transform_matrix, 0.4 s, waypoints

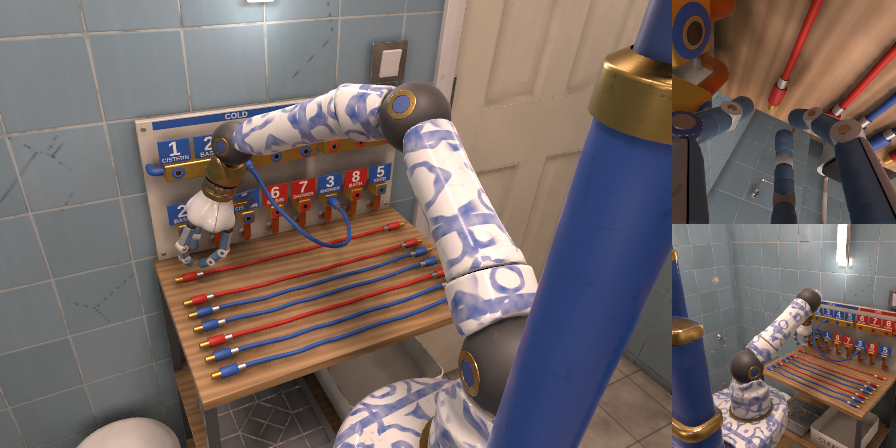R 645 170 66, 16 30 -94, -97 22 -9, 29, tips 0 -40 147, 12 7 147, -12 7 147. Base. Camera -172 389 675, 70 -46 -54, -52 -85 4
matrix: -0.180 -0.971 0.157 0.645 -0.929 0.220 0.298 0.170 -0.324 -0.093 -0.942 0.066; gripper: 0.029; thumb: 0.000 -0.040 0.147; index: 0.012 0.007 0.147; middle: -0.012 0.007 0.147
base: 0.000 0.000 0.000

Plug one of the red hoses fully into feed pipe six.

matrix: -0.159 -0.968 0.195 0.645 -0.934 0.211 0.288 0.170 -0.320 -0.136 -0.937 0.026; gripper: 0.016; thumb: 0.000 -0.032 0.147; index: 0.005 0.003 0.147; middle: -0.006 0.003 0.147
